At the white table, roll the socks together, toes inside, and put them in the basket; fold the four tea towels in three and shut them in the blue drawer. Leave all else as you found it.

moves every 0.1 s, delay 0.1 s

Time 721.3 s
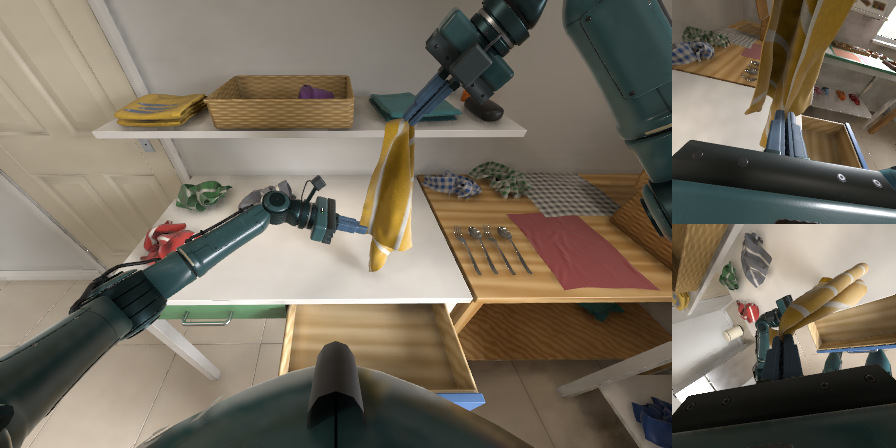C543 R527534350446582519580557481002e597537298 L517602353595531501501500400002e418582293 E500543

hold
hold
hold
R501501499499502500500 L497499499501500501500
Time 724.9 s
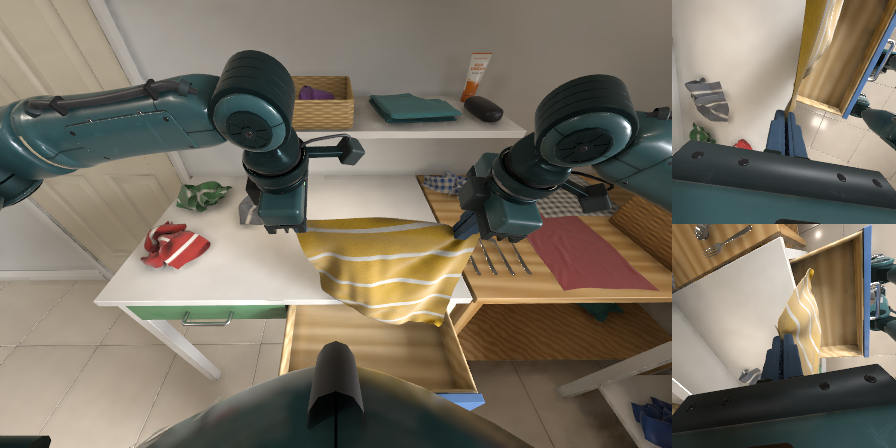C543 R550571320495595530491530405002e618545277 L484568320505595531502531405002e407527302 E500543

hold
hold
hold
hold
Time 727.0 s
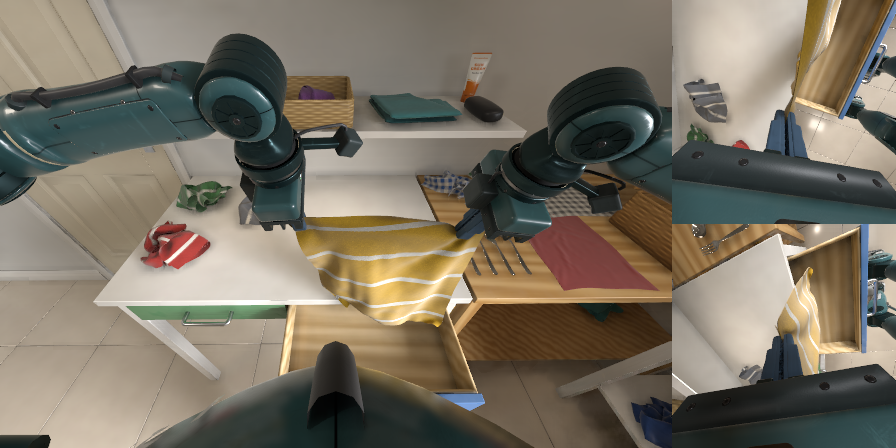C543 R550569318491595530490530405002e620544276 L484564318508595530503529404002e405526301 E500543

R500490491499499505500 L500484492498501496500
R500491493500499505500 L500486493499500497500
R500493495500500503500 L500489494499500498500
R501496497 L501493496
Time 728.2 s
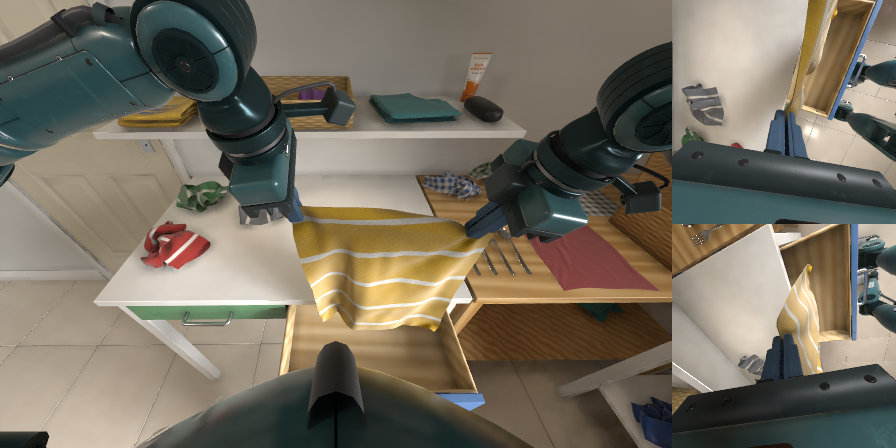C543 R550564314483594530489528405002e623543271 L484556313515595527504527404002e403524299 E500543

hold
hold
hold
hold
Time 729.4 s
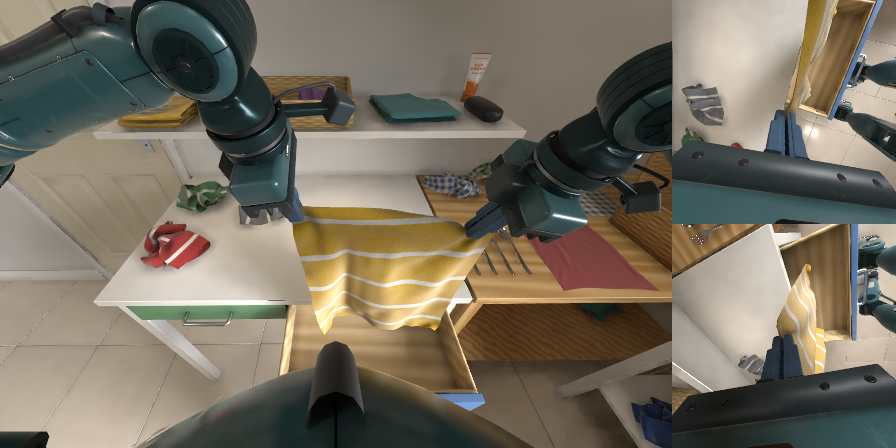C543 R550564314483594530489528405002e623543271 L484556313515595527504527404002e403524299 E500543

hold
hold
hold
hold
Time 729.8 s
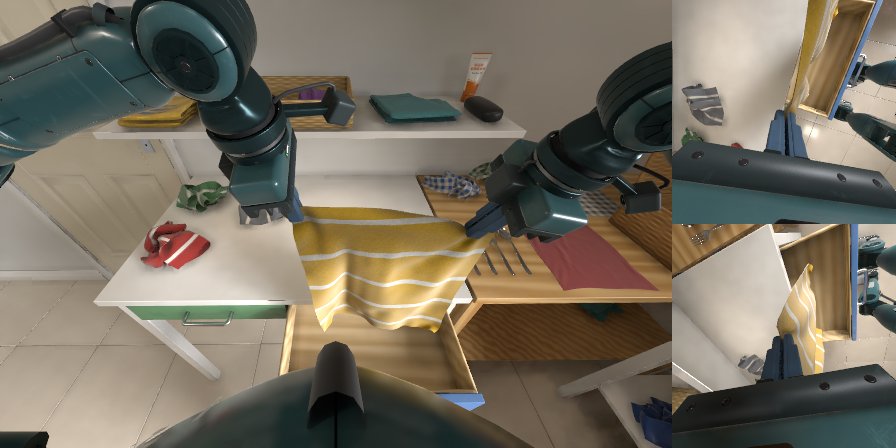C543 R550564314483594530489528405002e623543271 L484556313515595527504527404002e403524299 E500543

hold
hold
R501503502500500499500 L500503501
R501508504500499497500 L500507503500500502500
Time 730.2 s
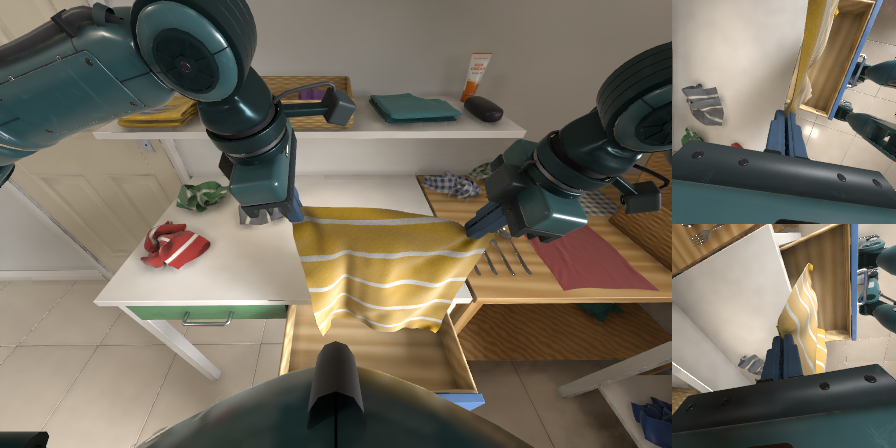C543 R550564314483594530489528405002e623543271 L484556313515595527504527404002e403524299 E500543

R500515506500499495500e497500505 L500514506501500503500
R500520509500499494500e496503507 L500520509501500505500
R500523510500498494500 L499524510501500505500
R501524511501498493500 L499524511502499505500e507507504
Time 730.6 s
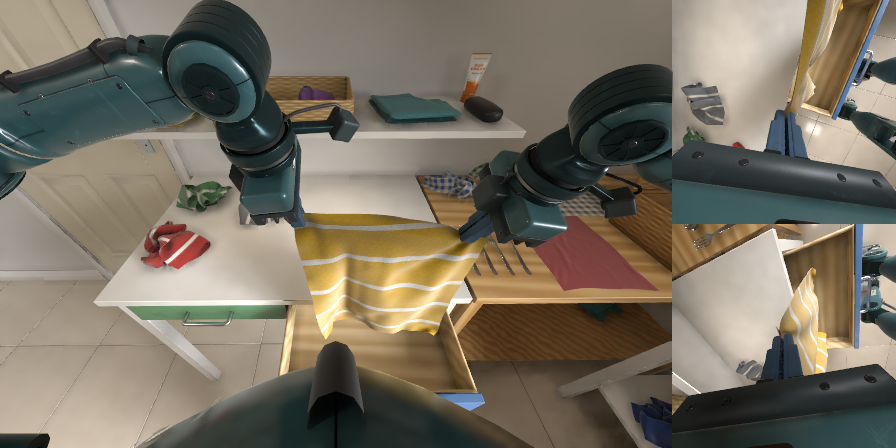C543 R550569316488595530493529405002e622544273 L484561316511595528503528404002e405526300 E500543

R501524511501498493500 L500524511502499505500e508504504
R500525511501498493500 L500524511502499506500
R500522513501498494500 L500522513502500505500
R500519515502499495500 L499519517502500504500
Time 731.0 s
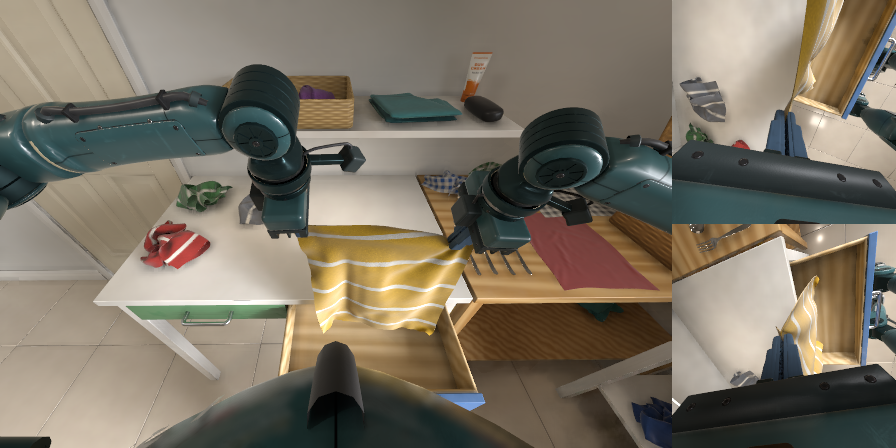C543 R550579321496595530498530405002e619547276 L484572320503595530501530405002e408528302 E500543

R500513519503499497500 L499514521503500502500
R500509522503500499500 L500509524504500500500
R501507524504500500500 L500508526504500500500
R500507524504500500500 L500507526504500500500
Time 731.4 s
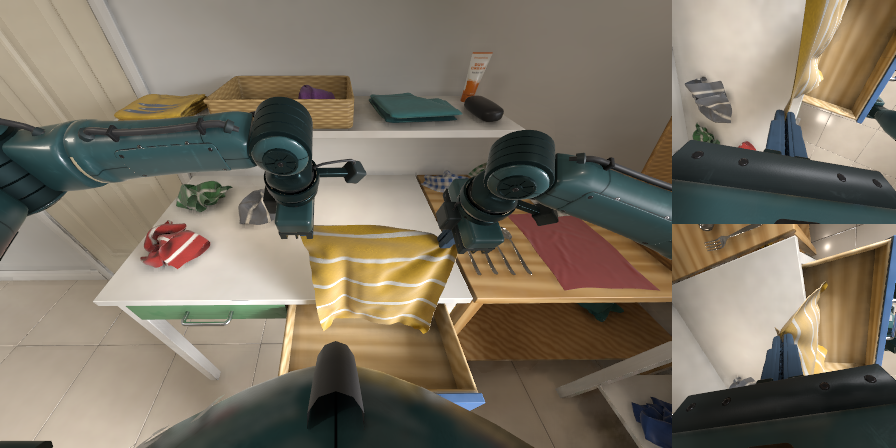C543 R550585329500594533501533406002e616550279 L484578329500594533500533406002e409531303 E500543

R501507524504500500500 L499507526504500500500
R500507524504500500500 L499508526504500500500
R500507523504500500500 L500508526504500500500
R500507523504500500500 L500507526504500500500
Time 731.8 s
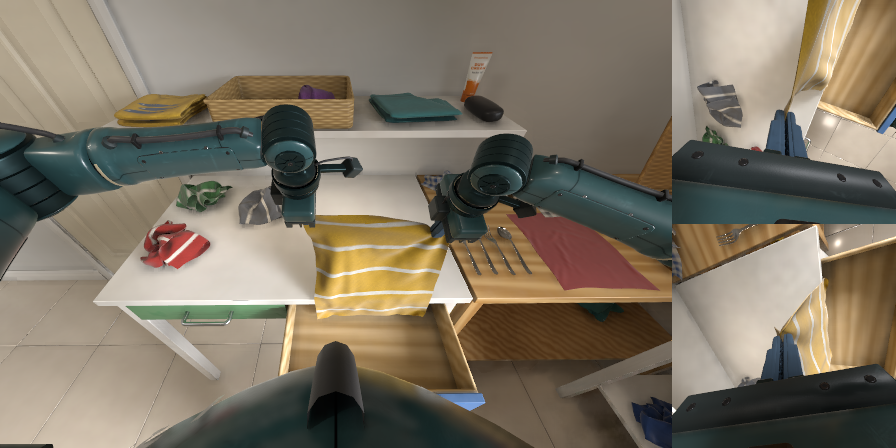C543 R550588339500592538501538408002e614552282 L484581340500592538500538408002e410534304 E500543

R500509523504500500500 L499509525504500500500
R500511523504500500500 L499512524505500500500
R501513522504500500500 L500514524505500500500e505503502
R500513521504500500500 L500513524504500500500e504505502
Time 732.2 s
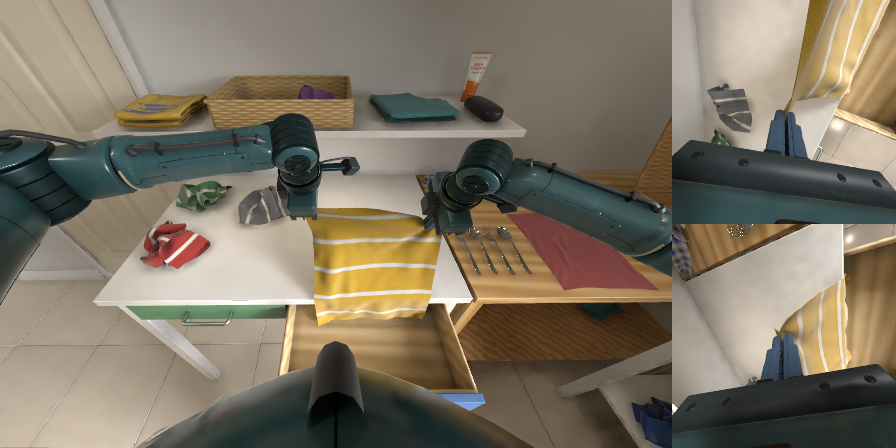C543 R549592349500590543501543410002e612554284 L484586350500590543500543410002e412536305 E500543

R500513521504500500500 L500513523504500500500e504506502
R500513522504500499500 L499514523504500500500
R500514521504500499500 L500514523504500500500
R501513521505500500500 L500513524504500500500
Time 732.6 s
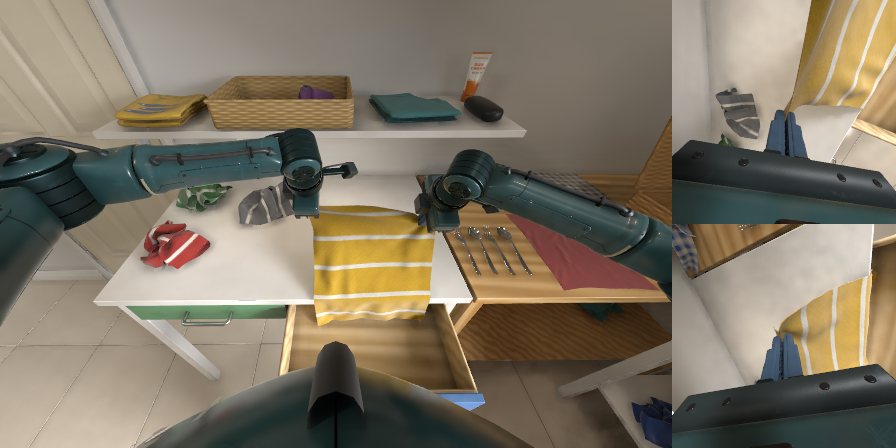C543 R549598358500588548501548412002e609557286 L484592360499588548500548412002e414539306 E500543

R501513521505500500500 L500513523505500500500
R501513521504500500500 L499514523504500500500
R500514521504500500500 L499515523504500500500
R500515520503500500500 L499516523504500500500
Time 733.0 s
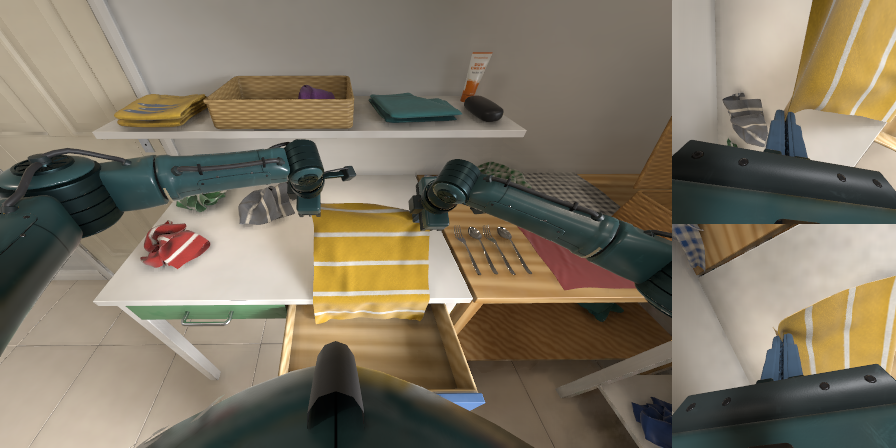C543 R549603367500585553501553415002e606560288 L484597370500585553500553415002e417542307 E500543

R500516520503500500500 L500517522504500500500
R500515520504500500500 L500516521504500500500
R501516520504500500500 L499516521503500500500
R501516520503500500500 L499516521503500500500
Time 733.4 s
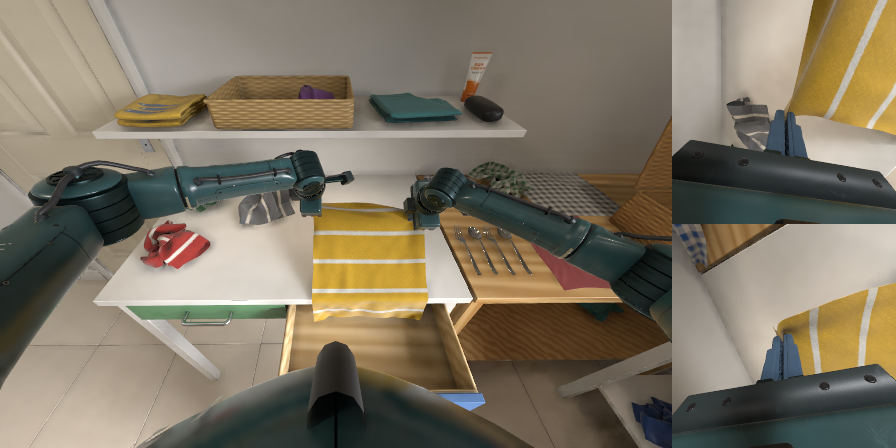C543 R549610375500582557501557418002e602563290 L484604379500582557500557418002e421547307 E500543

R500516520503500500500e489504507 L499517522504500500500
R500515520503500500500 L500517522504500500500
R500516519503500500500 L500518521503500500500
R501517518503500500500 L500517519503500500500
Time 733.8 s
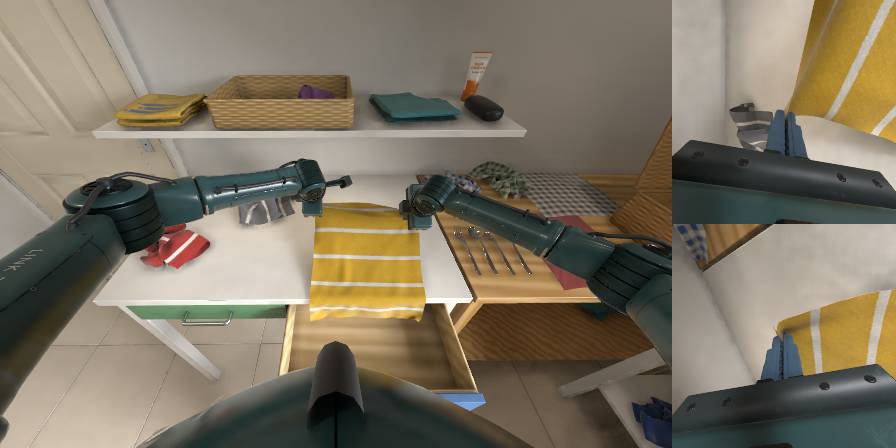C543 R549616384499580560501560420002e597565293 L484611388500580561500561420002e427551308 E500543

R501517517503500500500 L499518518503500500500
R500516516 L499517517
R500512512502500499500 L499513513502499500500
R500508507 L500507508
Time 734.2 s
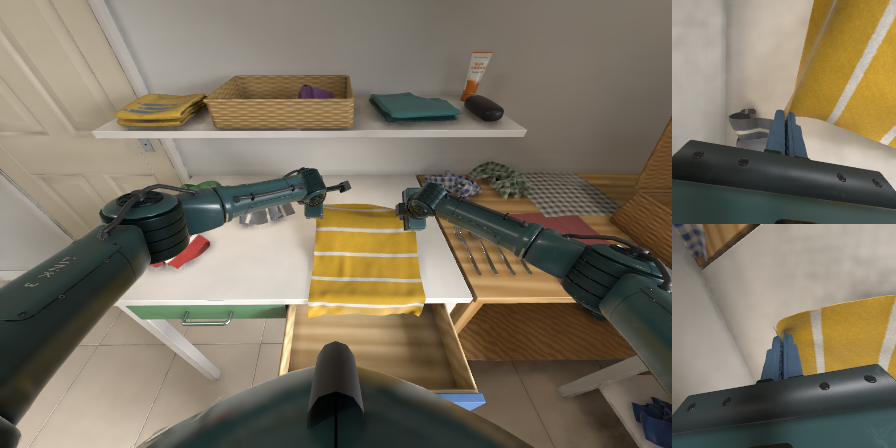C543 R549623391499578563501563422002e591568295 L484619396500578563500563422002e434556308 E500543

R501503503 L500503504
hold
hold
hold
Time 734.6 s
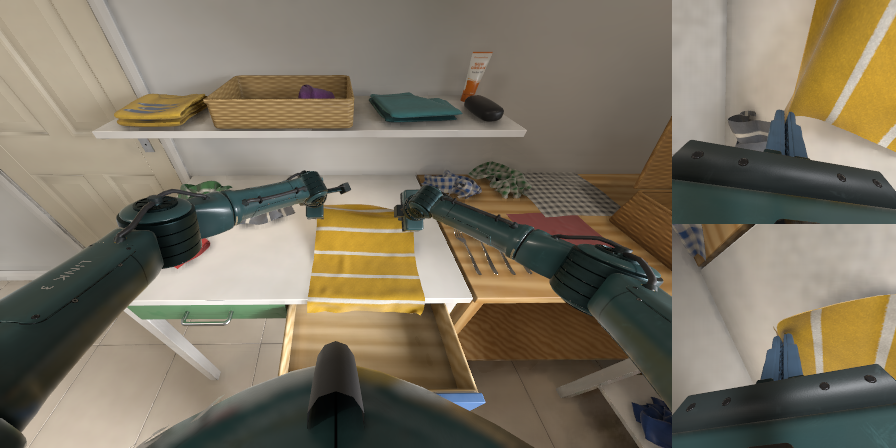C543 R549626393500577564501564423002e589569296 L484621398499577564500564423002e437558308 E500543

hold
R500500500
hold
hold
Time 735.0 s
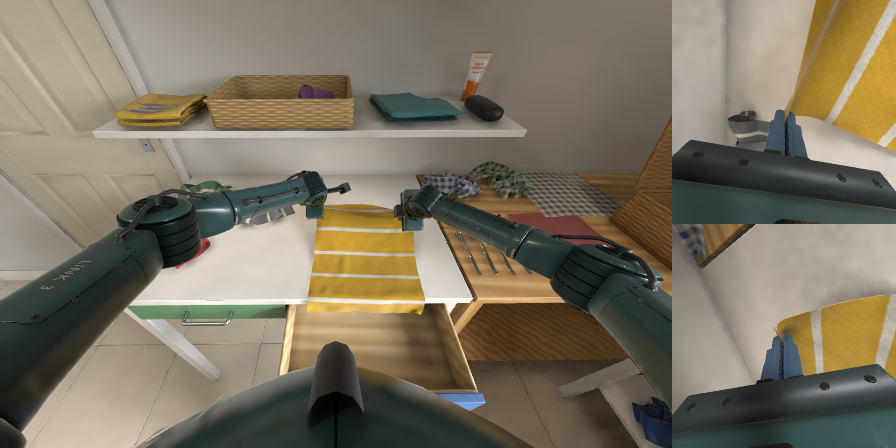C543 R549626393500577564501564423002e589569296 L484621398499577564500564423002e437558308 E500543

hold
hold
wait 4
R500500503 L500500501
R500500506 L500500503
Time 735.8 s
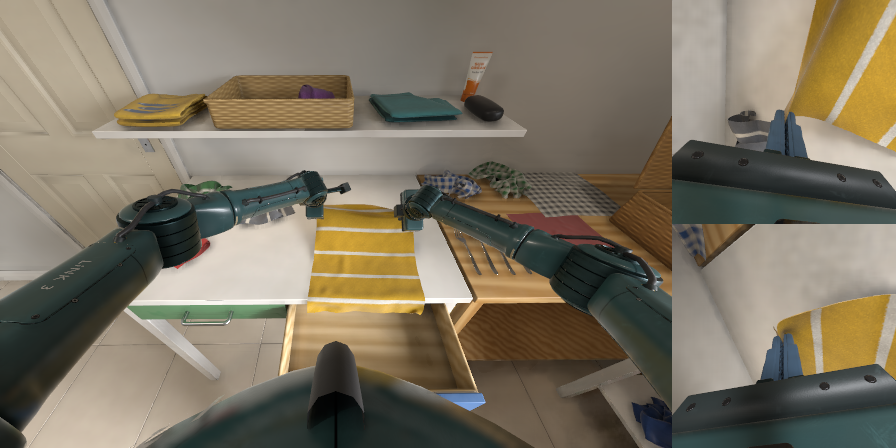C543 R549626393500577564501564423002e589569296 L484621398499577564500564423002e437558308 E500543

R500499512501501501500 L500501506
R500498514 L499501507
R500497507 L499499500e498495500
R499497496 L499497490501500500500
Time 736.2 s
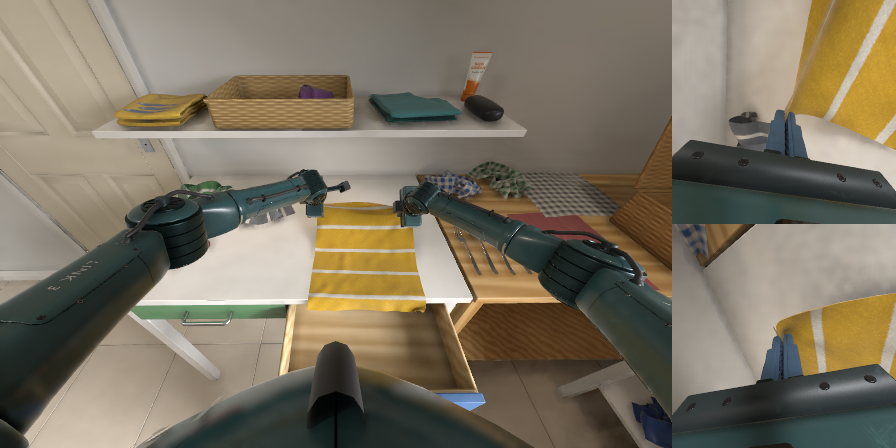C543 R549625398499577564500564423002e586569297 L484621400499577564501564423002e440558308 E500543

R500497488 L500496483
R500498485501500500500 L500498480
R501499484 L500499480501500500500
R500499483501500500500 L500500479
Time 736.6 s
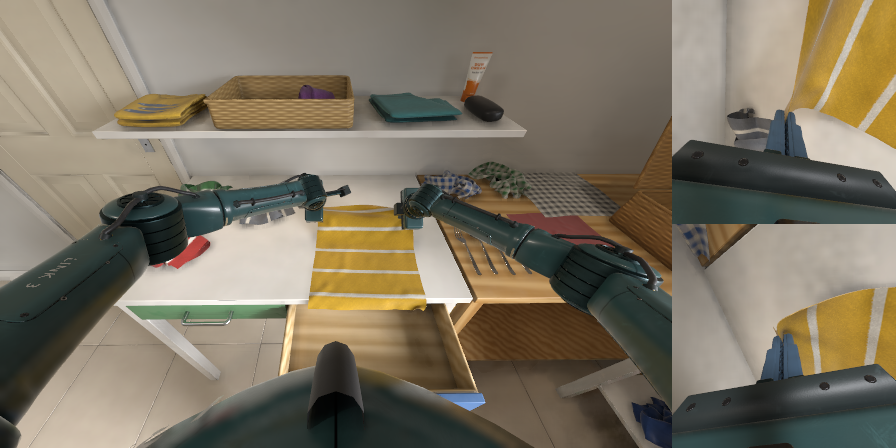C543 R549624393499576565500565424002e589569296 L484620393499576565501565424002e433556308 E500543

R500499484 L500500479501500500500
R501501484501500500500 L500501480501500500500
R500504484502500500500 L500504481501500500500
R500505484 L500507481502500500500
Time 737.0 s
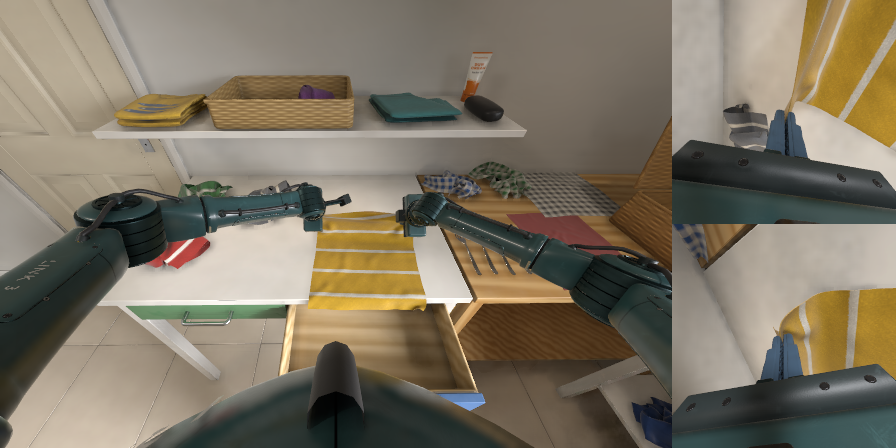C543 R549624386499575566500566425002e595570292 L484620385500575566501566425002e426556307 E500543

R500506485502500500500 L500508482502500500500
R500506485502500500500 L500508481502500500500
R500506485502500500500 L500507482502500500500
R500506485502500500500 L500508482502500500500
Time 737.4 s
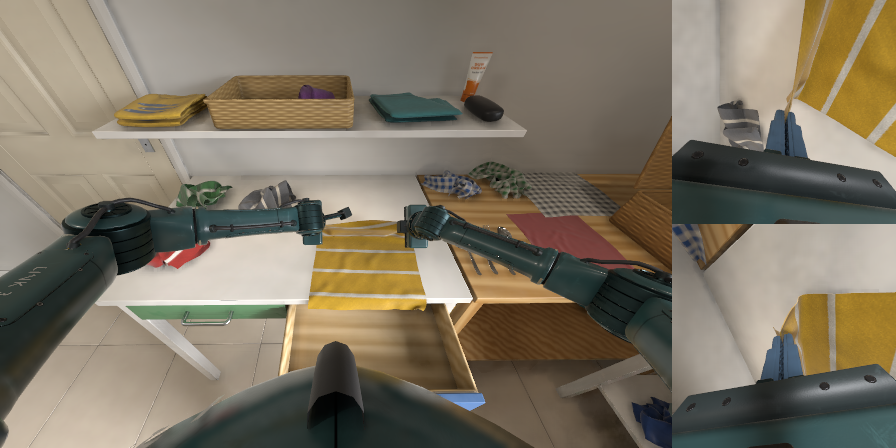C543 R549627380499573568500568427002e599572287 L484623377500573568501568427002e421558305 E500543

R500508486502500500500 L500511483502500500500e496503498
R500510488502500500500 L500514485502500501500e498507497
R500511489502500500500 L500514487502500500500e499509497
R500511490 L500516487502500500500
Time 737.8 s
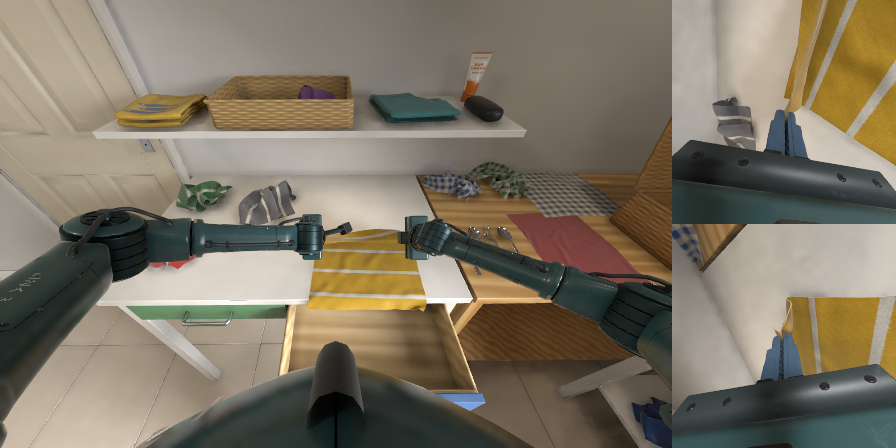C543 R549630374499571570500570429002e601575284 L484628370500571570500570429002e419561304 E500543

R501512490502500500500 L500516488502500500500
R500512490 L500516488502500500500
R500512489502500500500 L500516488
R500509491e502503495 L500514489502500500500
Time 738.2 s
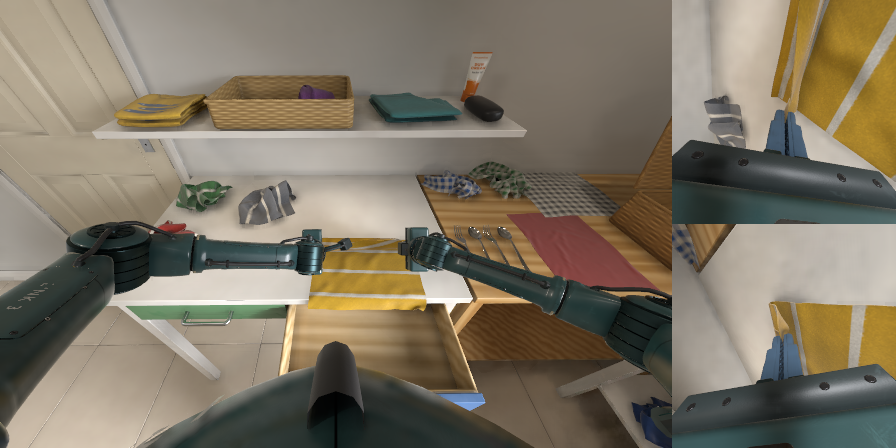C543 R549635370499569572500572431002e602578280 L484634365500569572501572431002e418565302 E500543

R500508493501500500500e502501497 L500511492
R500505496 L500507495
hold
L500501499
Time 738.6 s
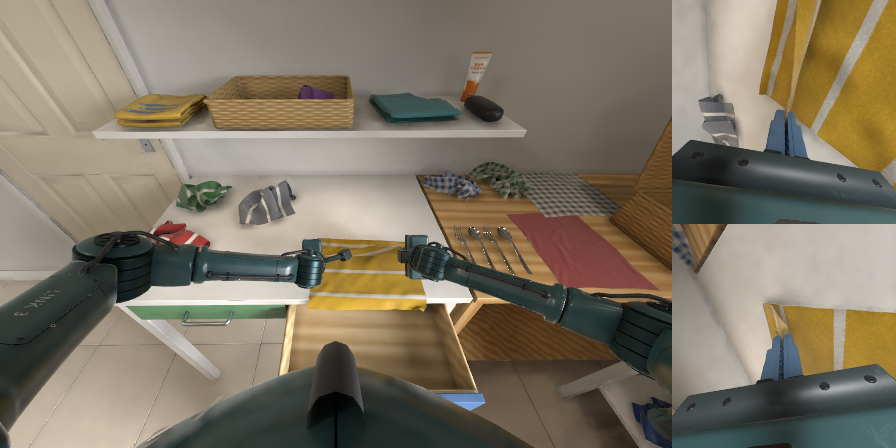C543 R549638367499568573500573432002e603579279 L484638362500568573501573432002e419569300 E500543

hold
hold
R500498502 L500498502
R500496504 L500495503
R500493509 L500490506499500501500
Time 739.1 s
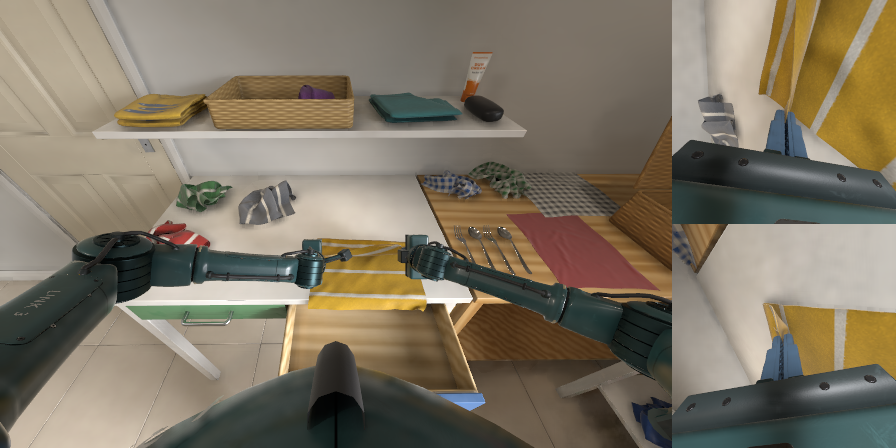C543 R549637368499568573500573432002e603579279 L484638362500568573501573432002e418569300 E500543

R500491512499500499500 L500487509
R500489514498500499500 L501484511499500500500
R500489515 L501483511499500500500
R501489516499500500500 L500484511499500500500
